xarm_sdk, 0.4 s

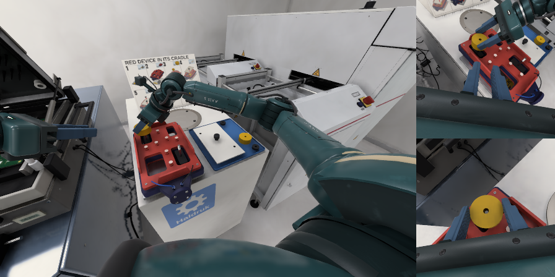R 585 -10 137, 41 58 -71, 82 -57 0, 55. L 468 101 227, 53 -65 -55, -77 -64 1, 20. Base. Head -27 40. Camera 105 -38 426, 68 -34 -65, -45 -89 0
right.set_servo_cartesian([585.1, -10.4, 137.3, -180.0, -44.9, 54.9])
right.set_gripper_position(424)
left.set_servo_cartesian([467.9, 101.5, 227.5, 179.0, -56.6, -49.4])
left.set_gripper_position(153)
base.move(0.0, 0.0, 0.0)
head.move(-26.8, 40.4)

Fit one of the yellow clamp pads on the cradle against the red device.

right.set_servo_cartesian([584.0, -9.8, 134.2, -180.0, -44.9, 54.9])
right.set_gripper_position(349)
left.set_servo_cartesian([467.7, 101.5, 227.6, 179.0, -56.6, -49.4])
base.move(0.1, 0.0, 0.0)
